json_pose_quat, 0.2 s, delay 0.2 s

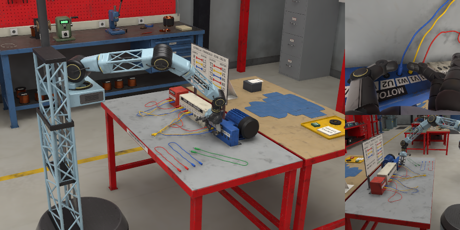R 834 -252 51, 7 34 -94, -9 94 34, 21, tips 0 -23 158, 30 123 158, 0 21 160, -30 124 157. Camera -655 -2411 1222, 45 81 -38, 87 -49 0
{"arm": {"position": [0.834, -0.252, 0.051], "rotation": [0.044, -0.040, 0.983, 0.174], "gripper": 0.021, "thumb": [0.000, -0.023, 0.158], "index": [0.030, 0.123, 0.158], "middle": [0.000, 0.021, 0.160], "ring": [-0.030, 0.124, 0.157]}}

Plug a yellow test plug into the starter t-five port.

{"arm": {"position": [0.801, -0.242, 0.083], "rotation": [0.057, 0.081, 0.983, 0.153], "gripper": 0.020, "index": [0.030, 0.125, 0.157], "middle": [0.000, 0.020, 0.160], "ring": [-0.030, 0.125, 0.157]}}
